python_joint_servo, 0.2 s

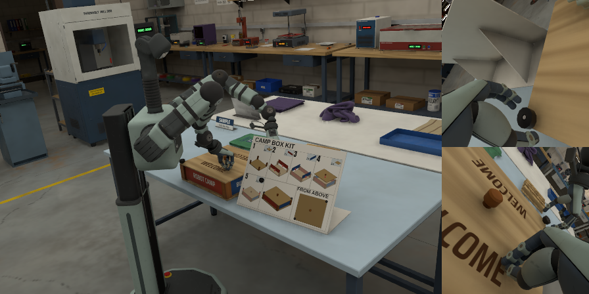R joints 126 -9 67 133 55 27 15, 318 75 905, 1 0 -100, 82 57 1, 0, tips 9 35 101, 19 39 104, 4 42 105, -9 35 51. L joints 124 33 30 90 7 -39 -95, 526 162 920, 0 0 -100, -15 99 0, 46, tips 13 -10 104, 20 -68 105, 6 -69 105, -9 -34 55. Torso joints 707. Base. Camera 480 -1580 1613, -10 93 -34, 99 7 -10
right.servo_j([2.205, -0.162, 1.176, 2.316, 0.959, 0.476, 0.258])
right.gripper.move(0.000)
right.move_thumb(0.009, 0.035, 0.101)
right.move_index(0.019, 0.039, 0.104)
right.move_middle(0.004, 0.042, 0.105)
right.move_ring(-0.009, 0.035, 0.051)
left.servo_j([2.156, 0.573, 0.524, 1.578, 0.125, -0.675, -1.652])
left.gripper.move(0.046)
left.move_thumb(0.013, -0.010, 0.104)
left.move_index(0.020, -0.068, 0.105)
left.move_middle(0.006, -0.069, 0.105)
left.move_ring(-0.009, -0.034, 0.055)
torso.move(0.707)
base.move(0.000, 0.000, 0.000)

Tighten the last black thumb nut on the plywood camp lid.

right.servo_j([2.198, -0.162, 1.170, 2.316, 0.954, 0.481, 0.255])
right.move_thumb(0.008, 0.037, 0.101)
right.move_index(0.020, 0.040, 0.104)
right.move_middle(0.004, 0.044, 0.105)
right.move_ring(-0.009, 0.035, 0.050)
left.servo_j([2.219, 0.652, 0.568, 1.788, 0.247, -0.275, -1.313])
left.gripper.move(0.047)
left.move_thumb(0.013, -0.009, 0.104)
left.move_index(0.020, -0.069, 0.105)
left.move_middle(0.006, -0.070, 0.105)
left.move_ring(-0.009, -0.033, 0.055)
base.move(0.000, 0.000, 0.001)
